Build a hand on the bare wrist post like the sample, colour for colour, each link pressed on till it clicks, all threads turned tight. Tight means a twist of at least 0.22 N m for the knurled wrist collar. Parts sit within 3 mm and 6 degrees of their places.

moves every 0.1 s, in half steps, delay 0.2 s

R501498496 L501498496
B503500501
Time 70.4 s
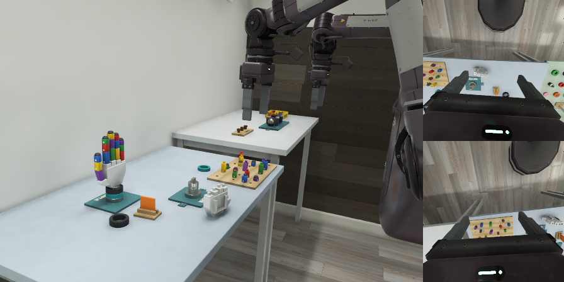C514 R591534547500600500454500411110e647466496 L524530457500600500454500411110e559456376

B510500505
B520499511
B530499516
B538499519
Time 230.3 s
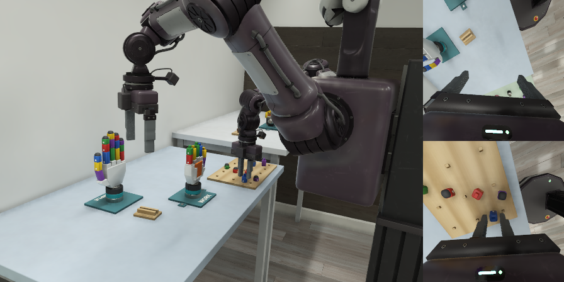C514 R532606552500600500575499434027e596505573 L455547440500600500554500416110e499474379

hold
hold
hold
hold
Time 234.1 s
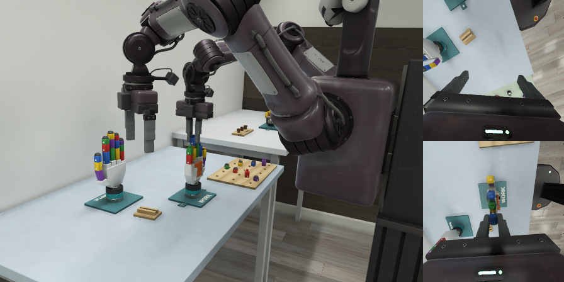C514 R483563512500600500591500458017e557478533 L455547440500600500554500416110e499474379

R504510501
hold
hold
hold
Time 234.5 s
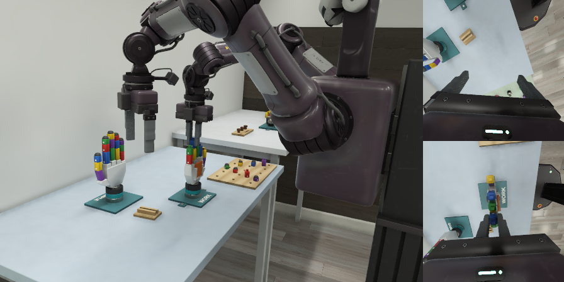C514 R483565513500600500591500458017e556479533 L455547440500600500554500416110e499474379

R504508501
R504516501
R504524501
R504530501
hold
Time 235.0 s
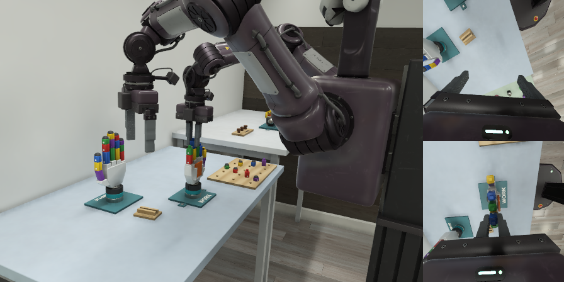C514 R483565513499600500591501458017e556480534 L455547440500600500554500416110e499473379

R504530501498498498500
hold
hold
R504514501498498498510
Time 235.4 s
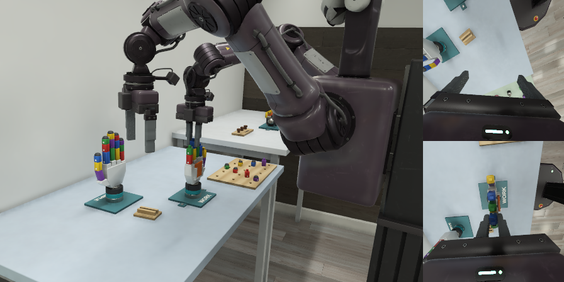C514 R483565513499600500591501458017e556480534 L455547440500600500554500416110e498474379

R504502501
R504500501500500498500
hold
hold
hold
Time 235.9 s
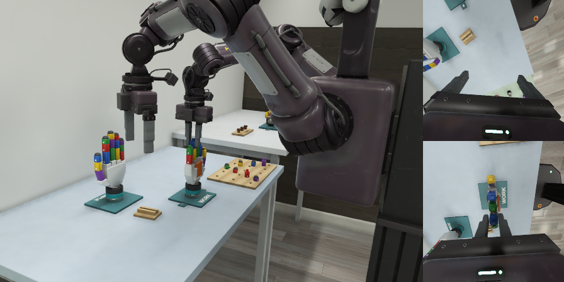C514 R483566513500600500591500458027e556480534 L455548440500600500554500416110e499474379

hold
R502498500
hold
hold
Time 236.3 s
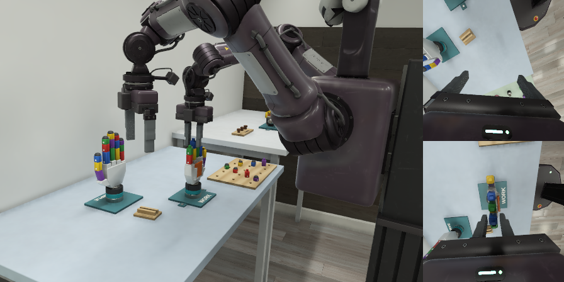C514 R483566513500600500591500458027e556480534 L455547440500600500554500416110e499474379

hold
R506478501
R509456506
R521446523500504500500
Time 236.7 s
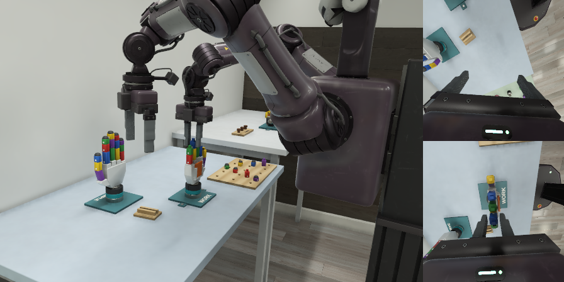C514 R483565513500600500591500458027e556480534 L455547440500600500554500416110e499474379

R537450543500512500500e540474515
R555470564498520500500
R567492577500526500500
R570510582500528500500
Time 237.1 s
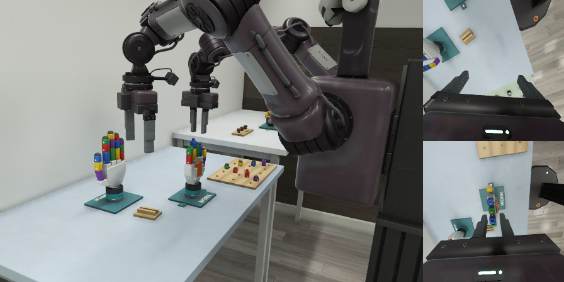C514 R489554519500600500588500453027e562475535 L455547440500600500554500416110e499474379

R570518582500528500500e559510557
R568526579500530500500e558514550
R569530577500530500500
R567534577500530498500
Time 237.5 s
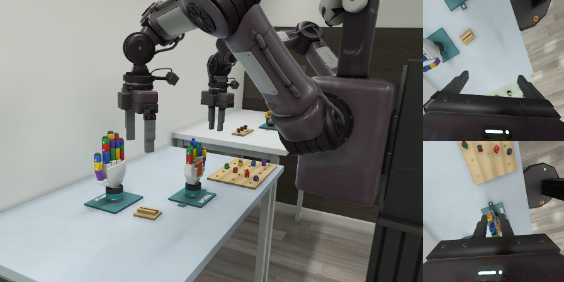C514 R503557538499600500576500435027e576475549 L455547440500600500554500416110e499474379

R565536576500528498500
R565538576500528500500e555526537
R565540576500530500500e556528533
R565542574500530500500e551532528
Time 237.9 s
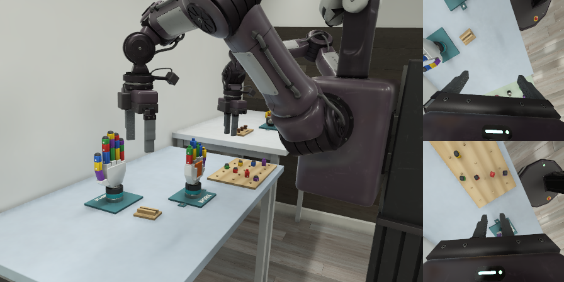C514 R517565555500600500559500420027e590481560 L455547440500600500554500416110e499474379

R565542574502528500500e550534526
R563542574502528500500e546534523
R563544574500530498500e543534520
R562546571500530498500e539536517
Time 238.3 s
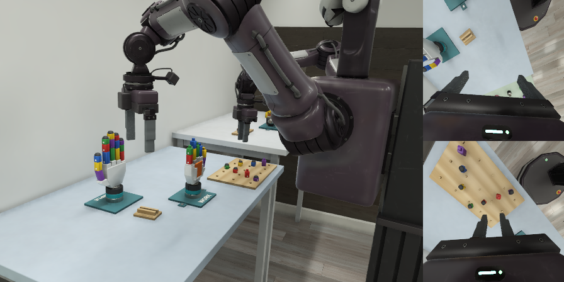C514 R531574571499600500540500408027e603488566 L455547440500600500554500416110e499474379

R562548571500528500500
R562548571500528500500e540548515
R560546571502528500500e535558516
R558546569502524500500e530554513
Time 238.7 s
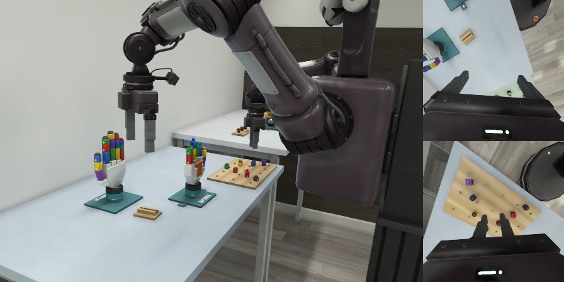C514 R544585588500600499518499402027e613496571 L455547441500600500554500416110e499474379

R555544564500516500500e523542507
R542534549502508500500e513532505
R528522531e505520503
R515508514e500508502
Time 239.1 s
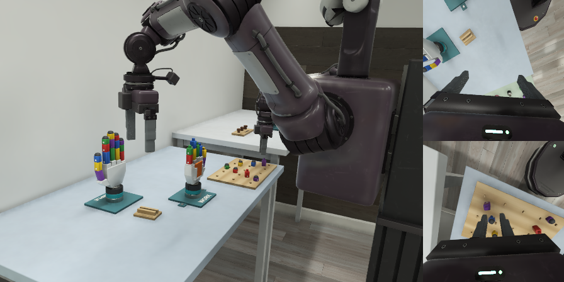C514 R557595603500600499503499400027e621508573 L455547441500600500554500416110e499474379

R505500503
hold
hold
hold
R499498496
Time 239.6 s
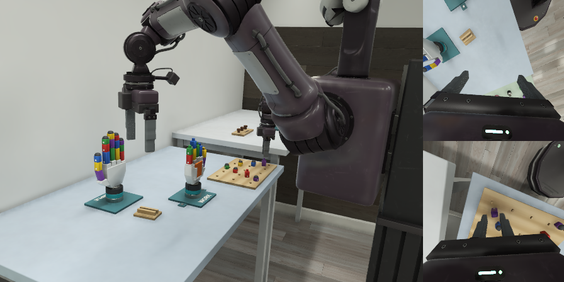C514 R559598606499600500502500400027e624511573 L455547441500600500554500416110e499474379

R497496493
hold
hold
hold
R499514496500498500500
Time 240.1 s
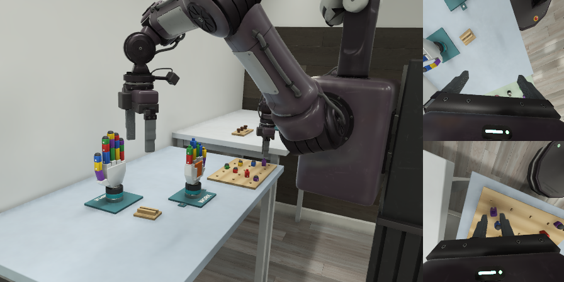C514 R559597606499600500502500400027e623511573 L455547441500600500554500416110e499474379

R499530496500494500500e488516506
R500540498e486522507
R502540498500498500473e488518506
R500528498500500500500e489508504
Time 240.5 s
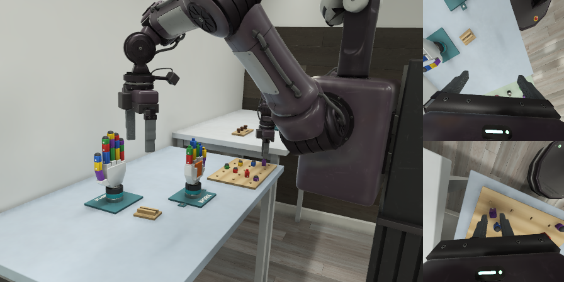C514 R558601605500600500505500400027e623512574 L455547441500600500554500416110e499474379

R502514498e491504502
hold
hold
R500498498
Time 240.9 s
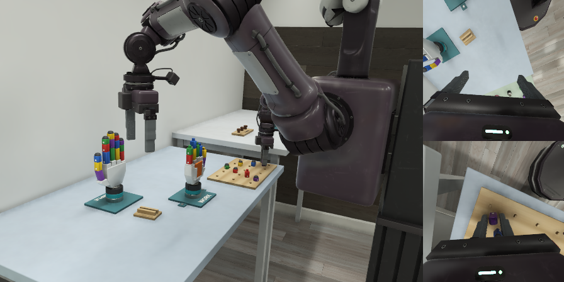C514 R558607606500600500505500400020e622515574 L455547441500600500554500416110e499474379

hold
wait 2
R501478496
R497456493500498500500
R488432481500490500500
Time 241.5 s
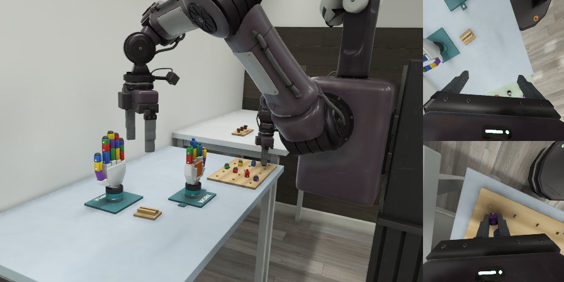C514 R558608606500600500505500400017e622515574 L455547441500600500554500416110e499474379

R477420466500482500500
R464420453500476500500
R454428442500472500500e466454496
R447438435500472498500e456444494
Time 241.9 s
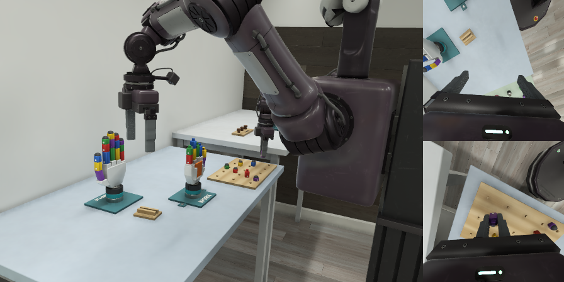C514 R556594602499600500512500401017e623512574 L455547441500600500554500416110e499474379

R444444432500474500500e455448492
R442452429500472500500e453454491
R443456427500472500500e446450486
R441460425498474500500e445450481
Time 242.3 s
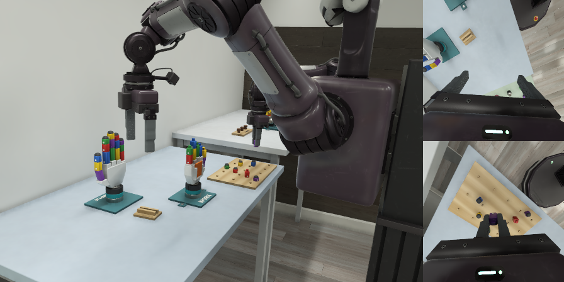C514 R544581588500600500533500405017e615502572 L455547441500600500554500416110e499474379

R439462425498472502500e442450476
R439464425500472502500e441450472
R439468425500472500500e437458471
R440472423500472500500e434470473
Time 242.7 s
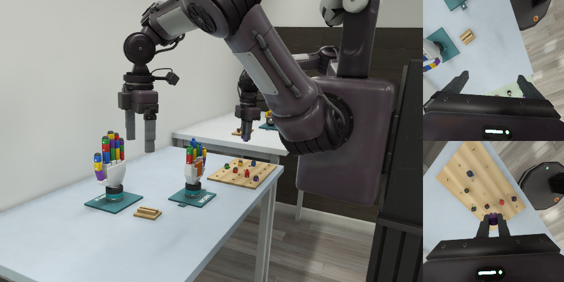C514 R531572572500600500552500415017e604491568 L455547441500600500554500416110e499474379

R438472422500474500500e433476470
R437474424500474502500e432478466
R437476424498472502500e435472454
R440478423498472500500e435468444
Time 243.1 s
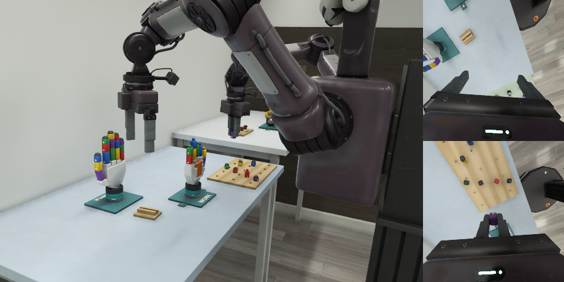C514 R517565556500600501569500427017e591483562 L455547440500600500554500416110e499474379

R440478423500474500500e435476444
R438482422500474502500e434486448
R437486424500474502500
R439488427500478502500
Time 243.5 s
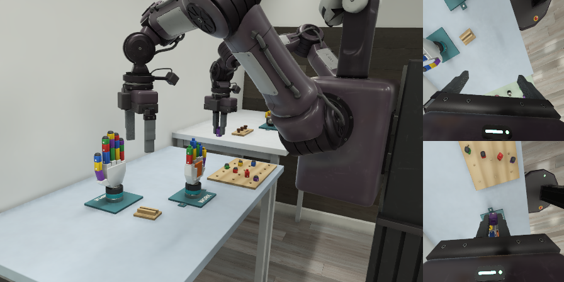C514 R503560538501600500582500443017e577477550 L455547440500600500554500416110e499474379

R444492432500486502500
R459498447500494500500
R475504466
R491504486
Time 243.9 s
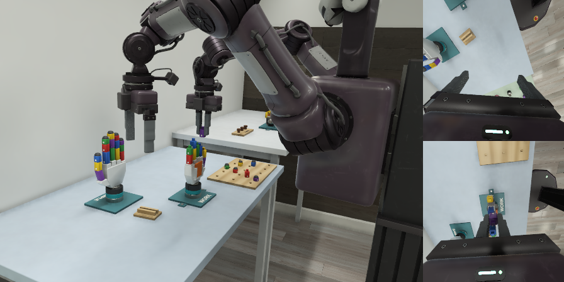C514 R489558522500600500590500457017e563476539 L455548440500600500554500416110e499474379

R500500498500500502500
hold
hold
hold
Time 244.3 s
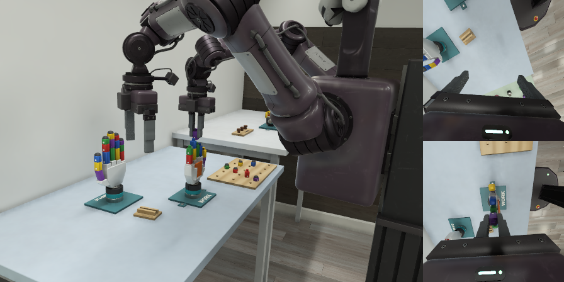C514 R485559517500600500591500458017e559477535 L455547440500600500554500416110e499474379

hold
R505500503
hold
hold
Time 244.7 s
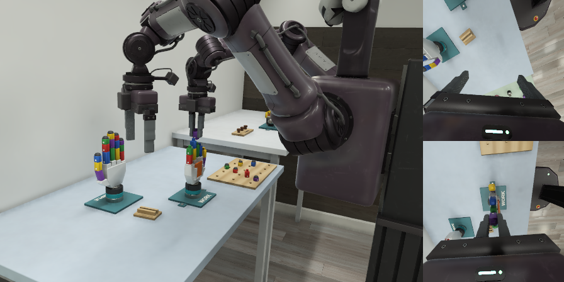C514 R485559517500600500591500458017e559477535 L455547440500600500554500416110e499474379

hold
hold
R504506501
R504514501
R504514501
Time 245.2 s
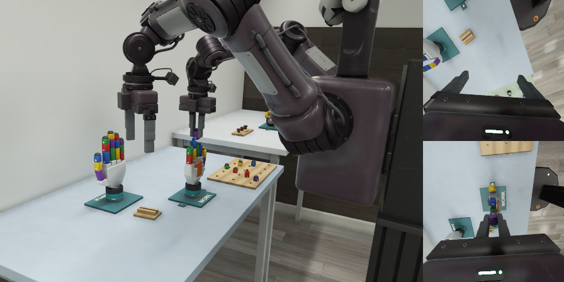C514 R485559518500600500591500458017e560477535 L455547440500600500554500416110e499474379

R504510501
R504508501
R504508501
hold
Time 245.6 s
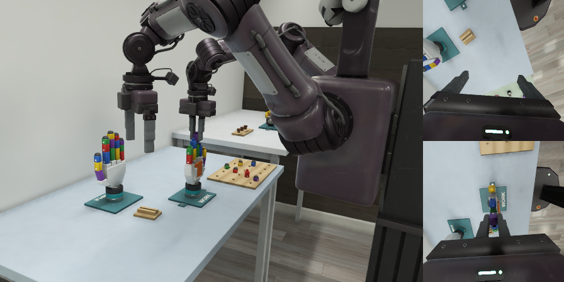C514 R486562518500600500591500458017e559478536 L455547440500600500554500416110e499474379

hold
hold
R502508500
R502518500
R504524501
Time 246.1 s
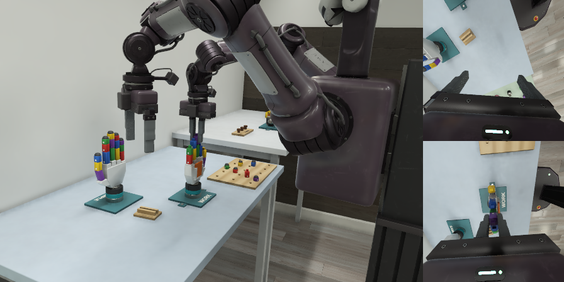C514 R486563518500600500591500458017e559479537 L455547440500600500554500416110e499474379

R504530501
R504532501
hold
hold
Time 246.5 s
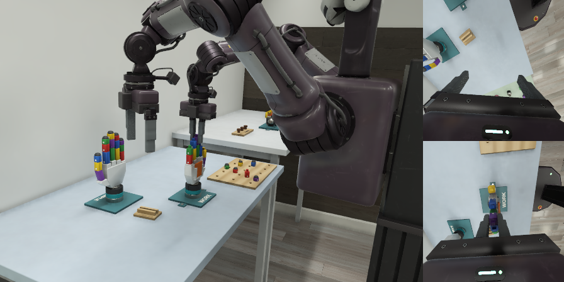C514 R486564518499600500591501458017e559479538 L455547440500600500554500416110e498473379

R504514501498500498510e497502495
R504502501
R504500501
R504498499
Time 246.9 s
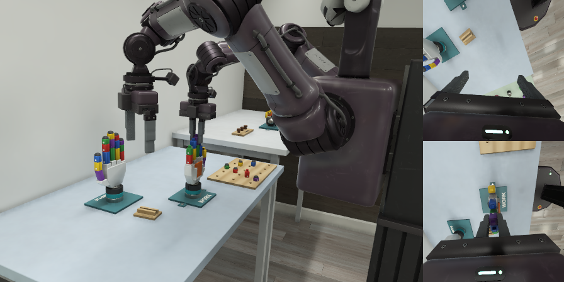C514 R486564518500600500591500458017e559479537 L455548440500600500554500416110e498474379

R504496499
R504496499
hold
hold
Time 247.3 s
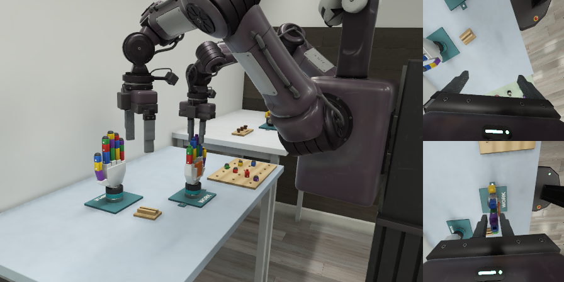C514 R485564518500600500591500458027e559479537 L455547440500600500554500416110e499474379

hold
R504478501
R507458504500498500500
R518448512500496500500
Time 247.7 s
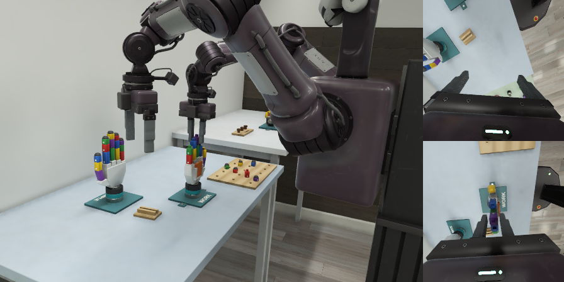C514 R486563518500600500591500458027e559479537 L455547440500600500554500416110e499474379

R531450526500494500500
R547474544500488500500
R561502557500482500500
R568528563500480500500e554500549
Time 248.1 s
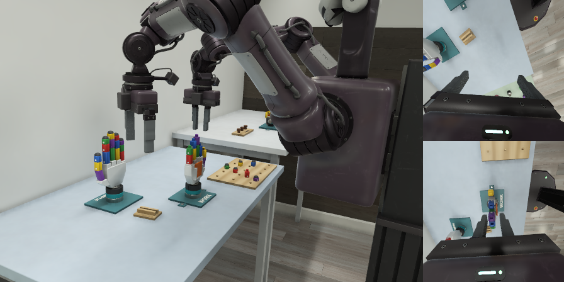C514 R490553522500600500592500461027e564474536 L455547440500600500554500416110e499474379

R568542563500480500500e552506549
R564550560500478500500e549514548
R563556557500478500500e545520545
R563562555500478500500e542532549
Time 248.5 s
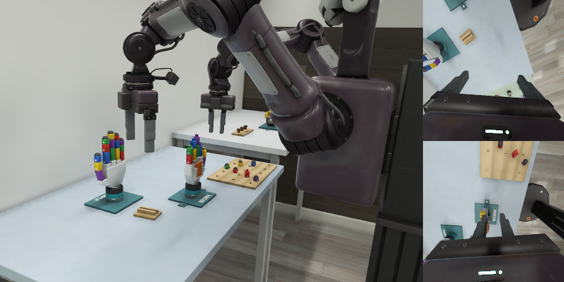C514 R504560535500600500597500476027e577474547 L455547440500600500554500416110e499474379

R561562555500478500500e539542552
R559564555502478500500e539550552
R557566554502478500500e538552548
R558566552500480500500e539556544
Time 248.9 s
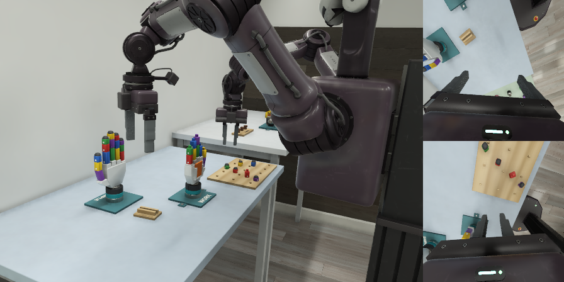C514 R517573548500600500600500493027e587480559 L455547440500600500554500416110e499474379

R558566552500480500500e541556538
R554566549500482500500e540558532
R549562544500486500500e537556527
R540548534e527538516
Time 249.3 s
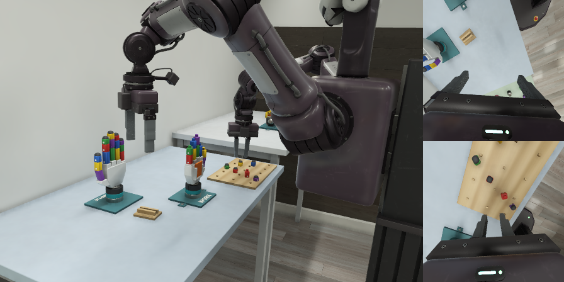C514 R529589560500600499600500509027e598492569 L455547440500600500554500416110e499474379

R526530522e516526510
R512514511e505516505
Re498506502
hold
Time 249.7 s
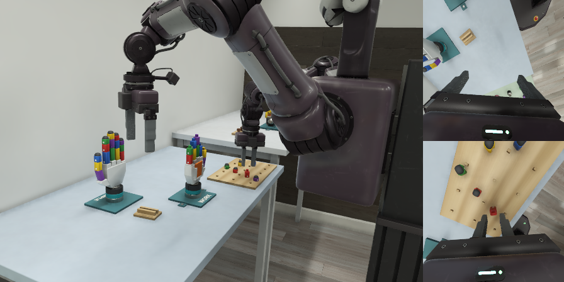C514 R536598566500600499599500513027e605501573 L455547441500600500554500416110e499474379

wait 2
R502498498
hold
R501498496
hold
R502498498
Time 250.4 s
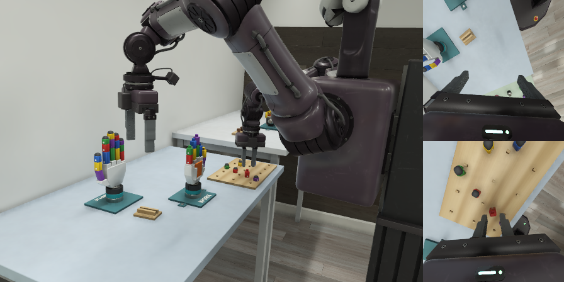C514 R536598567500600499599500513027e606502573 L455547440500600500554500416110e499474379

hold
hold
R500514500502492500500e491512504
R498530500502486500500e488524508
R500538500500490500500e486526507
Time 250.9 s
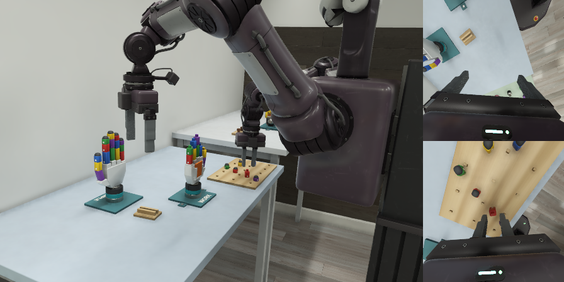C514 R536598567500600500599500514027e606502573 L455547440500600500554500416110e499474379

R502536500500496500473
R502524498500500500500
R501512496e493512503
R500504498e495512503
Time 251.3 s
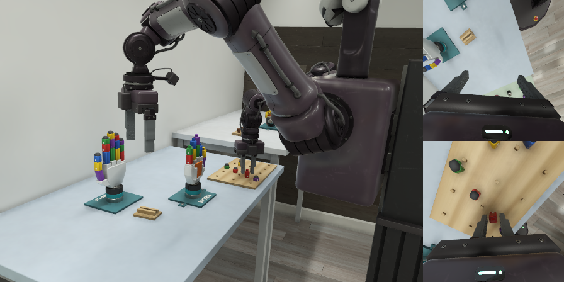C514 R536607567500600500598500520027e604507574 L455547441500600500554500416110e499474379

hold
hold
hold
hold
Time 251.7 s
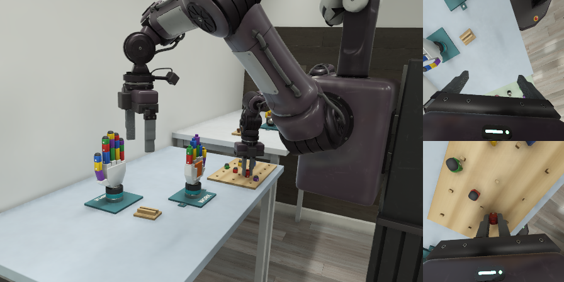C514 R536608567500600500598500520017e603509575 L455547441500600500554500416110e499474379

hold
R501480496
R495456493500502500500
R484436482500510500500
R468426468500518500500
R456424457500524500500
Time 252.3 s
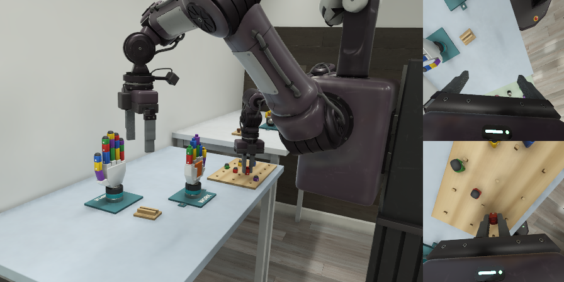C514 R535603566500600500598500519017e604507575 L455547441500600500554500416110e499474379

R449428452500526498500e444450477
R444432448500526500500e438438467
R443436446500526500500e439436460
R443440444498526500500e440446458
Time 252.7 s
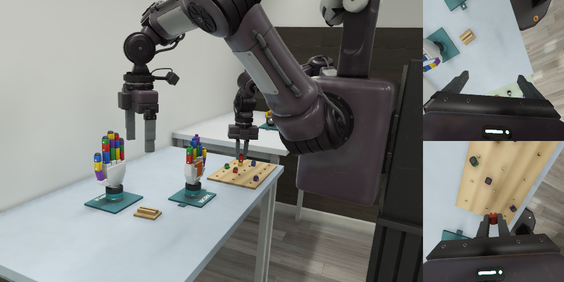C514 R526587558500600500600500503017e596499572 L455547441500600500554500416110e499474379

R441442443500524500500e439450451
R439446443500524500500e439460451
R438448441500526502500e440464447
R438452441500526502500e442466442
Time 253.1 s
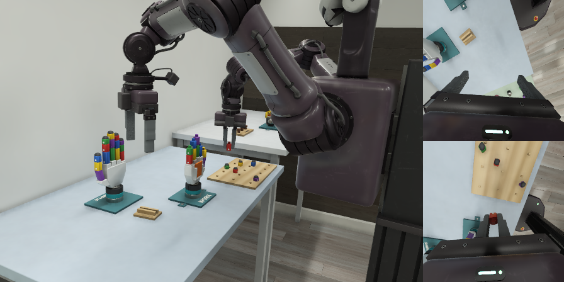C514 R513574546500600500599500483017e584487562 L455547440500600500554500416110e499474379

R436454440500524500500e438474439
R438462441500520500500e439478433
R443472446500514502500e447484437
R458490460500506502500
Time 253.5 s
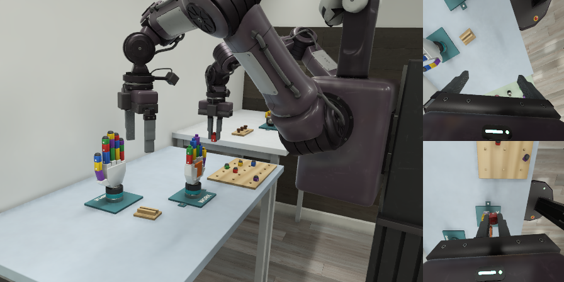C514 R498563532500600500593500464017e571479549 L455547440500600500554500416110e499474379

R475506476
R492508490
R500502500
hold
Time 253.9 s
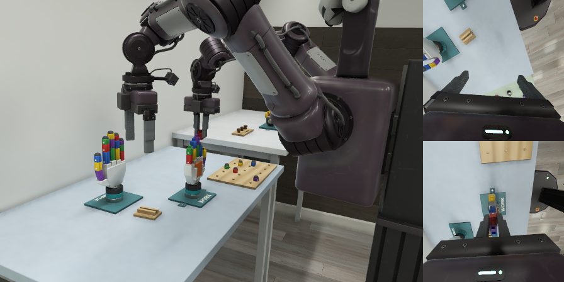C514 R488561523500600500591500458017e562478539 L455548440500600500554500416110e499474379

hold
hold
hold
hold
